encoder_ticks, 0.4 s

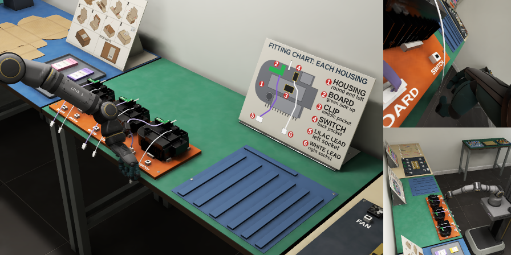R joints 2 67 -29 71 -20 44 87, 507 -285 -11, -16 -4 -99, 0 -100 4, 12, tips 14 23 91, 14 56 91, 6 37 62. Torso joints 551. Base. Camera -292 -1432 1079, 57 61 -55, 73 -69 -1
2075,2806,1720,2858,1822,2553,3038,12,14,23,91,14,56,91,6,37,62,551,0,0,2048

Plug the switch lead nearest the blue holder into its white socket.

2094,2848,1733,2796,1837,2582,3040,12,15,22,91,14,56,91,6,37,62,551,0,0,2048
